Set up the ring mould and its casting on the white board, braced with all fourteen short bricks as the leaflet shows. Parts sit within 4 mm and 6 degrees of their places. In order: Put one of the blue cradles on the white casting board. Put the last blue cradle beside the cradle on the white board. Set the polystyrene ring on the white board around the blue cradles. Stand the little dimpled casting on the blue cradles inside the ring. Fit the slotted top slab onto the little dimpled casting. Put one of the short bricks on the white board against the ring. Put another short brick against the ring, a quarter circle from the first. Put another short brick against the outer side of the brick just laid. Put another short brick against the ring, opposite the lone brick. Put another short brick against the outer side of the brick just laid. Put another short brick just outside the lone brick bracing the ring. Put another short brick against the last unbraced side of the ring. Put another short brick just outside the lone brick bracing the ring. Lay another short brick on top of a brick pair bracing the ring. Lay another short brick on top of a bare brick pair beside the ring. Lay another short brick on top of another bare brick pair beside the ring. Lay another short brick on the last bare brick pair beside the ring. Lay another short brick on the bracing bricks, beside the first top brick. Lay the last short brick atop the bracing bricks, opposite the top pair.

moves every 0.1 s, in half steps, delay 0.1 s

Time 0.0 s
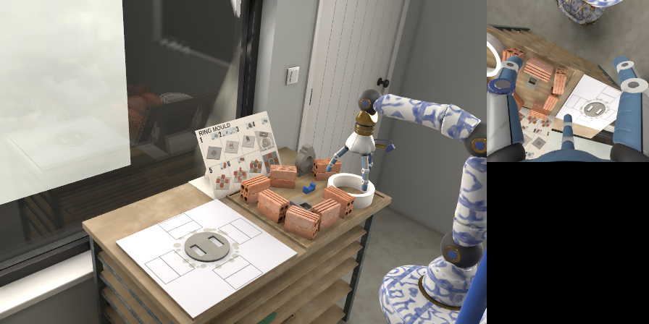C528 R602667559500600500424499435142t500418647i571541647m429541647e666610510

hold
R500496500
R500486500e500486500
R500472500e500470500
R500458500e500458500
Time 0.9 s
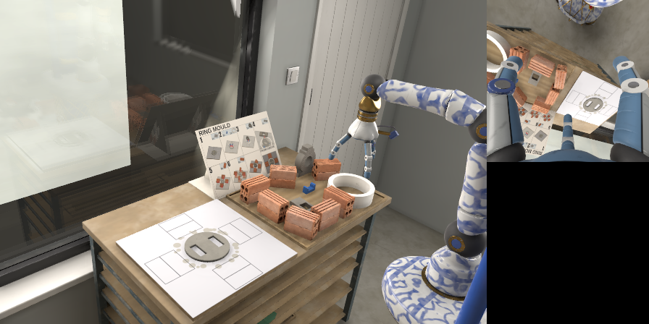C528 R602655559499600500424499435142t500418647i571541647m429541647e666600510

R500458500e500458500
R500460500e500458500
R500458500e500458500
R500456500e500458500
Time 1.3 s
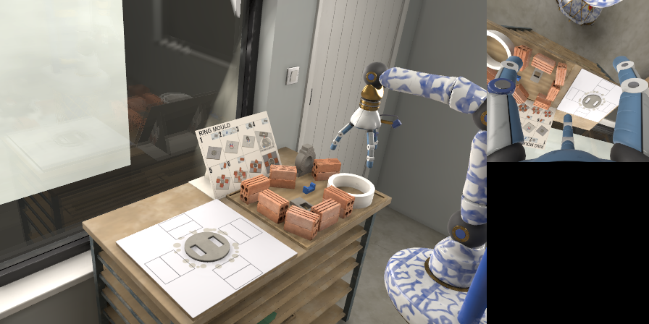C528 R602646559500600500424499435142t500418647i571541647m429541647e666591510

R500458500e500458500
R500460500e500458500
R500464500e500458500
R500476500e502462500
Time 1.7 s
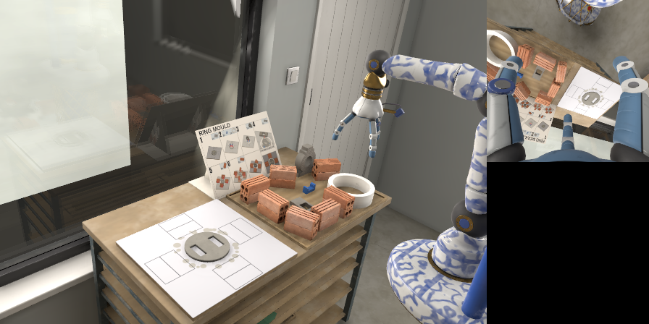C528 R602637559500600499424499435142t500418647i571541647m429541647e666582510

hold
hold
hold
hold
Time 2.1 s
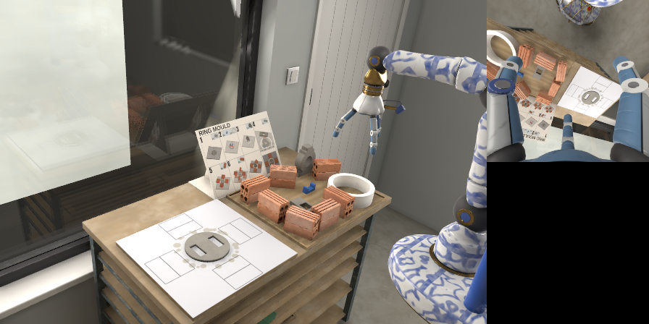C528 R602635559500600499424499435142t500418647i571541647m429541647e666577510

hold
B501499500
B503495501
B507487501
B512478502
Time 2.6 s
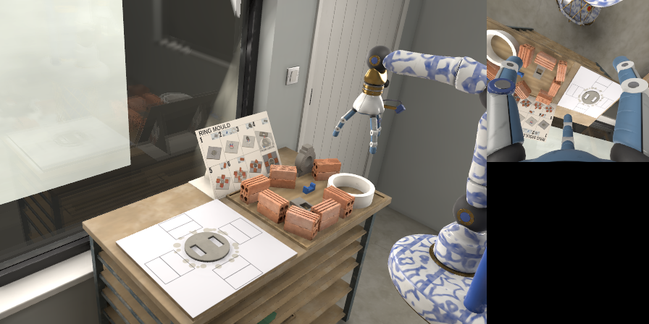C528 R602635559500600500424499435142t500418647i571541647m429541647e666578510

R503500505 B517470503
B521463503
B525456504
B528450505
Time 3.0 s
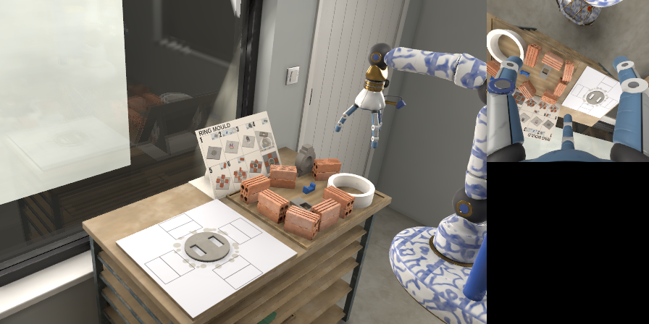C528 R606635572500600500424499435142t500418647i571541647m429541647e671578523

B531445505
B533441505
B535439506
B535438506
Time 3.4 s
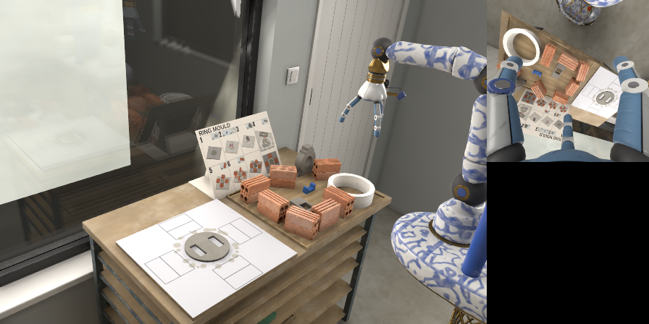C528 R614635595500600500425499434142t500418647i571541647m429541647e680578547

B535438506
B534439505
B533442505
B531446505
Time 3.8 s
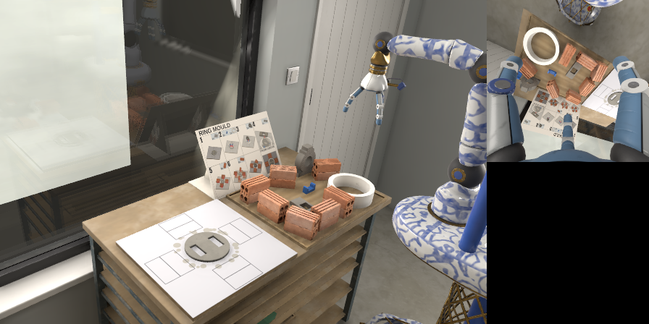C528 R623635622500600499426499432142t500418647i571541647m429541647e689578575

B528450505
B524456504
B520463503
B516471503
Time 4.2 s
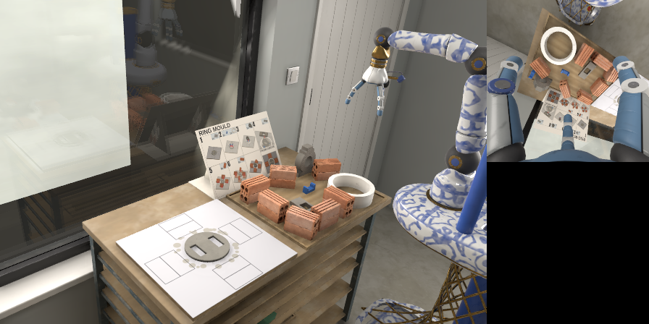C528 R630635644500600499427499431142t500418647i571541647m429541647e697578598

B512479502
B507488501
hold
hold
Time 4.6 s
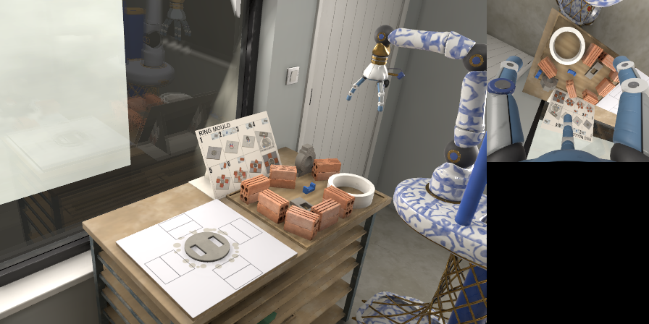C528 R633635654499600499428499431142t500418647i571541647m429541647e700578608

hold
hold
hold
hold
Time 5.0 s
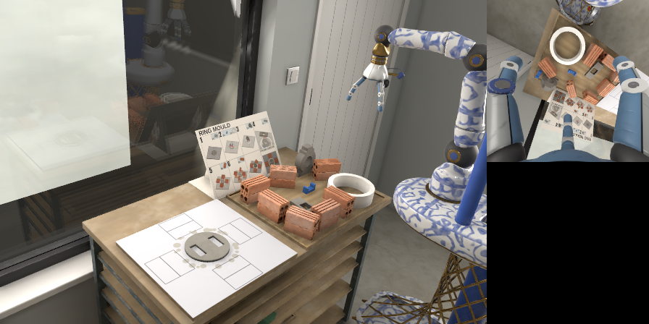C528 R633635654500600499428499431142t500418647i571541647m429541647e700578608

R496514511t500504500i496498500m504498500
R491532526t500510500i492495500m508495500
R483552546t500512500i490494500m510494500
R477566560500502500500t500510500i491495500m509495500
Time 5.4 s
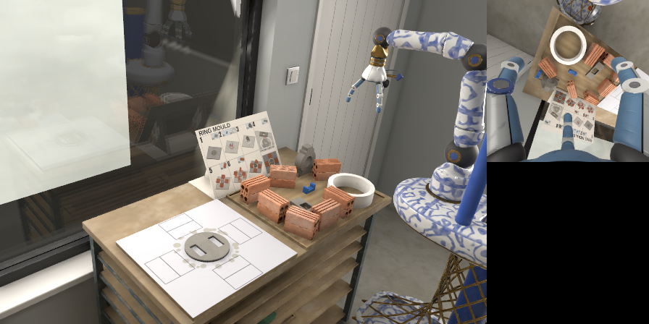C528 R632637655500600499428499431142t500421647i568539647m432539647e699578610

R475580568t500507500i491495500m509495500
R472586575502504502500t500505500i491495500m509495500
R473590577502506502500t500505500i491495500m509495500
R471590577t500506500i491495500m509495500
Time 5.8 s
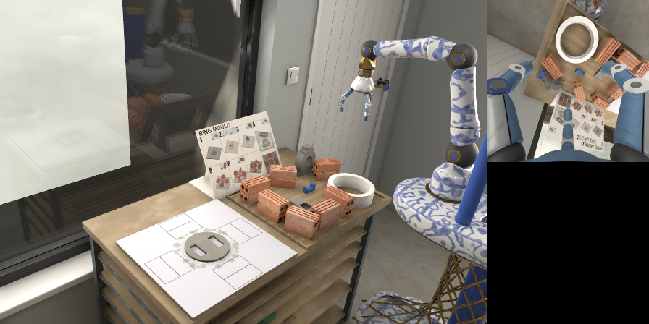C528 R628652667500600499427499432115t500434647i556533647m444533647e691581621

R471590577502504502500t500507500i497498500m503498500
R471590577502506502500t500508500i497498500m503498500
R473590577502506502500t500503500i500500499m500500499
R471590577502506502500t500504500i488493499m512493499
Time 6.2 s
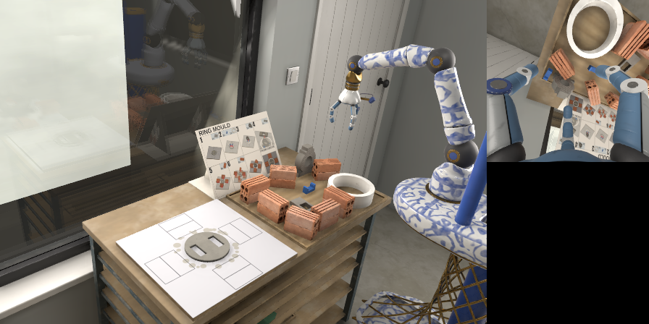C528 R620673686500600499424500435096t500442647i548528647m452528647e680589636

R471590577t500499500i499499500m501499500
R471590577502504502500t500503499i500500501m500500501
R471590577502506502500i504502500m496502500
R471592577502506502500t500503500
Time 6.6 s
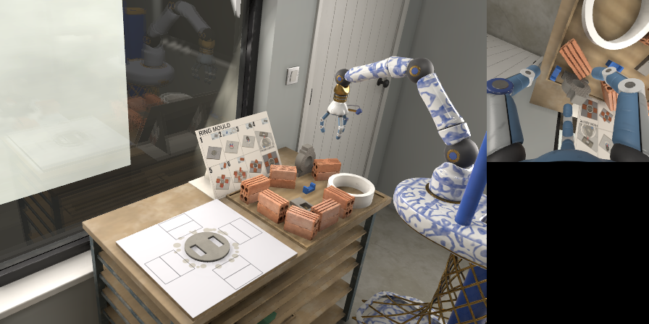C528 R614692702501600499422500438089t500445647i544525647m456525647e671604650

R472594575502504502500
R475596568502504502500
R481600549
R487598529502502502500
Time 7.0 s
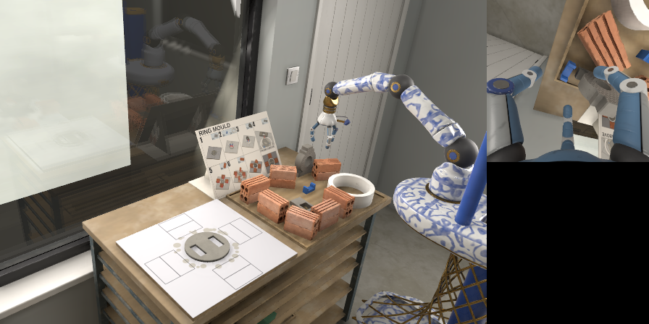C528 R609712717501600499420500440089t500448647i546526647m454526647e662625662

R495578513
R499554504
R500526500
hold
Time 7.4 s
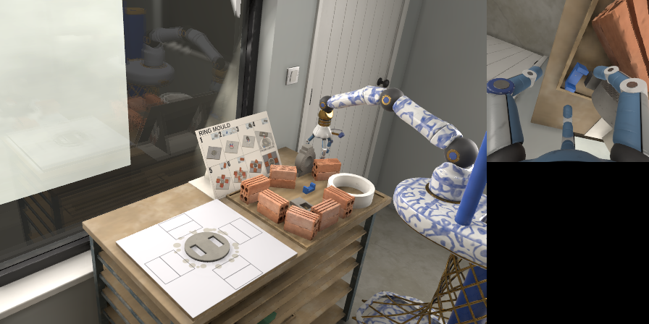C528 R607729721500600499419500441089t500448647i546526647m454526647e659638666

R500500500
R500500500
hold
hold
R500520500500498500500
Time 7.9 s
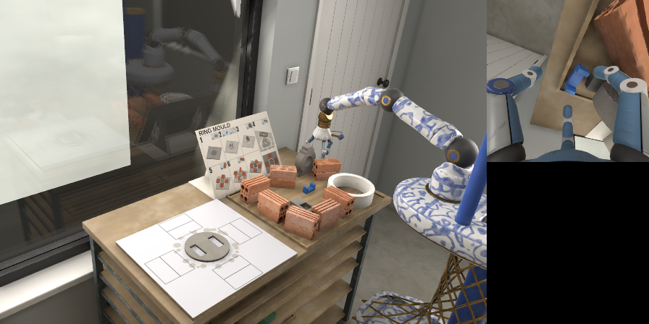C528 R607730721500600500419500441089t500448647i546526647m454526647e659638666

R500540500500496502500
R498544500
R500534500
R500518500
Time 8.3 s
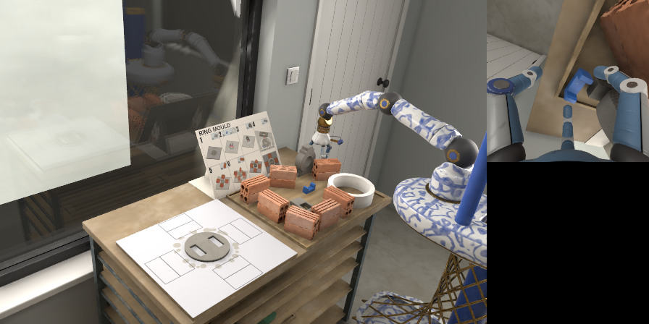C528 R607737721499600499420499440089t500448647i546526647m454526647e659642667

hold
R500500500
hold
Ri492495500m508495500
Ri488493501m512493501
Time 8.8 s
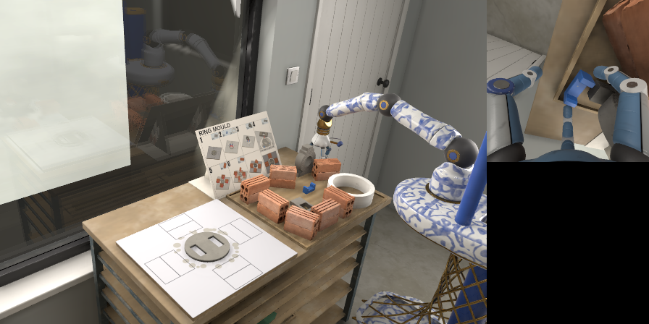C528 R607739721499600500420499440089t500448647i546526647m454526647e659643667

Ri488493501m512493501
Ri488494501m512494501
Ri488494500m512494500
Ri487495500m514495500
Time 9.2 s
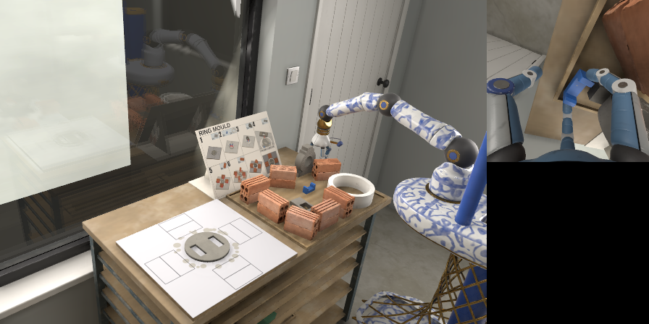C528 R607739721499600500420499440073t500448647i536519648m464519648e659643667

Ri485496499m515496499
hold
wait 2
R502488500
R500472500
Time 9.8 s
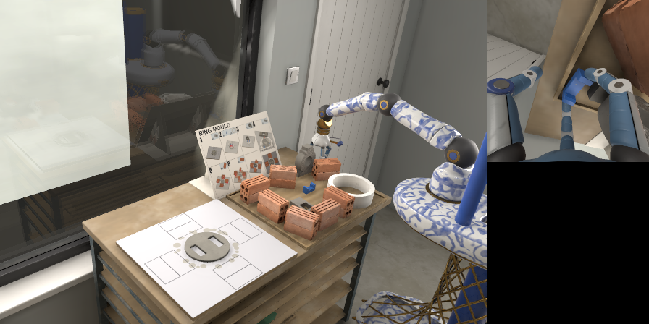C528 R607738721499600500420499440072t500448647i536518650m465518650e659643667

R500462500
R500462500
R500476500
hold
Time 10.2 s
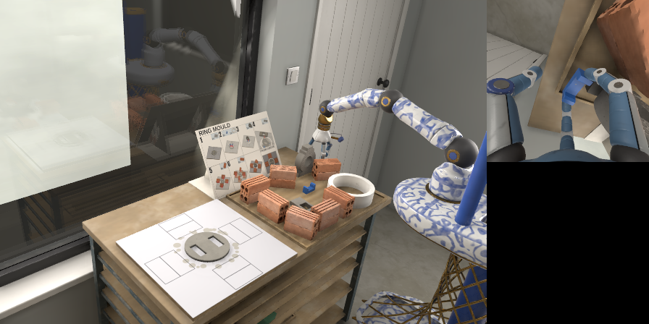C528 R607732721499600500420499440072t500448647i535517650m465517650e659639667

hold
hold
R500466500
R500430500
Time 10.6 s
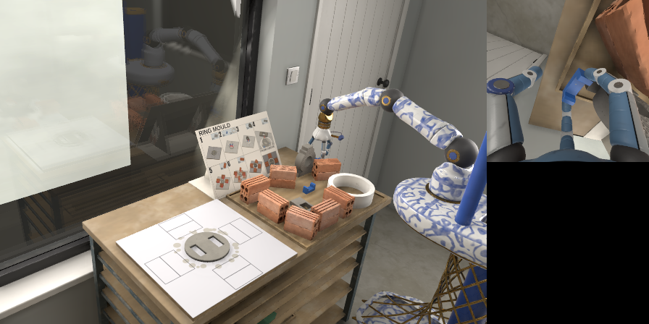C528 R607730721499600500420499440072t500448647i535517650m465517650e659638667

R500398498
R497384495
R492380479500498498500
R485388456
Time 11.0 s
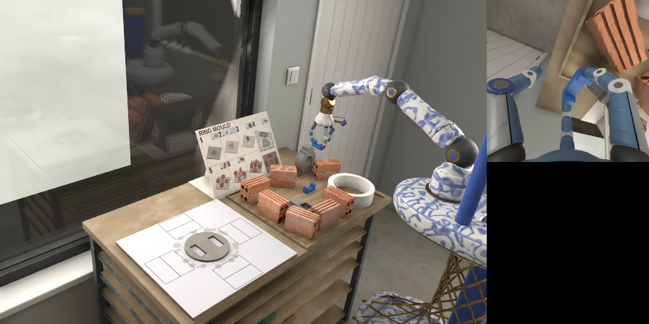C528 R606709720499600500420499440071t500448647i535517650m465517650e662628664

R474420424500496500500
R467456398500496500500
R460492384498496498500
R459516380498494498500
